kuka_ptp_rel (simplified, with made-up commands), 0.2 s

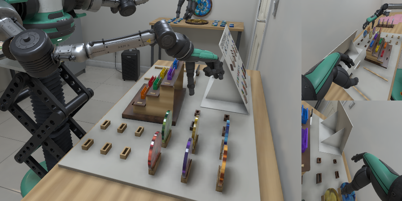R joints 71 29 -56 65 76 -50 -32, 694 -111 201, 30 7 -95, 59 77 24, 96, tips 15 -9 124, 24 104 125, 6 106 126, -10 40 66, -22 39 60. L joints 64 60 -21 65 97 -101 -26, 500 429 315, -22 -31 -92, -82 57 0, 40, tips 15 -19 125, 23 -74 125, 6 -74 125, -10 -40 66, -22 -39 59. Torso joints 288. Base. Camera 751 -827 501, -28 84 -46, 95 31 1

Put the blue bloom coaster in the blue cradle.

R: PTP_REL {A1 -0.51, A2 0.36, A3 -0.25, A4 -0.05, A5 -4.14, A6 2.83, A7 6.39}
R: GRIP(72.7)
R: SET_thumb({thumb_x 0.1, thumb_y 9.5, thumb_z 0.2})
R: SET_index({index_x 0.0, index_y -9.8, index_z 0.1})
R: SET_middle({middle_x 0.0, middle_y -9.0, middle_z 0.4})
L: PTP_REL {A1 -0.12, A2 0.11, A3 0.08, A4 0.14, A5 0.10, A6 0.02, A7 0.03}
L: GRIP(40.2)
